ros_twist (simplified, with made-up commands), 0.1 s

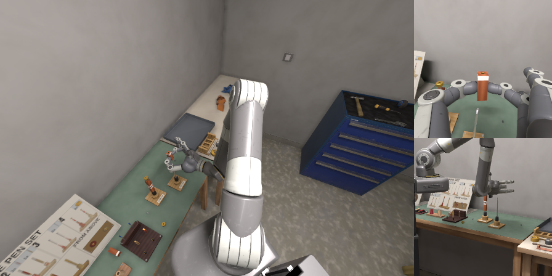R 559 44 1153, 79 61 -7, 62 -78 8, 15, tips 0 -21 157, 30 95 177, 0 17 159, -30 95 177. Base. Camera 10 117 1834, 60 -33 -73, -48 -88 0

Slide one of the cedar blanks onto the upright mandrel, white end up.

twist: {linear: {x: 0.001, y: 0.002, z: -0.049}, angular: {x: 0.34, y: 0.05, z: -0.11}}
gripper: {position: 0.001}
thumb: {thumb_x: 0.000, thumb_y: 0.000, thumb_z: 0.000}
index: {index_x: 0.000, index_y: 0.000, index_z: 0.000}
middle: {middle_x: 0.000, middle_y: 0.000, middle_z: 0.000}
ring: {ring_x: 0.000, ring_y: 0.000, ring_z: 0.000}
cmd_vel: {linear: {x: 0.000, y: 0.000}, angular: {z: 0.00}}
